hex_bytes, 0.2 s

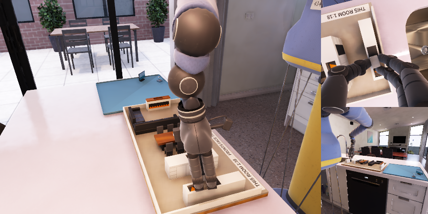R 95 425 445, 18 98 -3, -2 -2 -100, 10, tips 0 -18 176, 15 16 178, -15 14 177. Base. Camera 515, -1 45 89, 100 3 0

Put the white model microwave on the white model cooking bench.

800800800800800800FEF8007C181A80085A826800800800800800800
